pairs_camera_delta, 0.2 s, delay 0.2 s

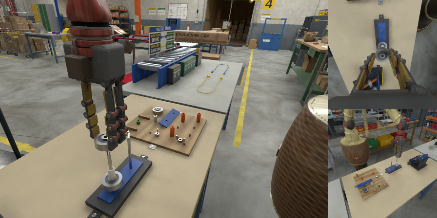R -124 50 373, -4 89 45, 90 23 -37, 47. Base. Camera 396, 3 -89 -45

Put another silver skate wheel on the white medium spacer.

position x=+0 y=+5 z=+3 rotation rx=+0.1 ry=+0.0 rz=+0.0 grip=-8 | base forward=+0 left=+0 turn_left=+0.0
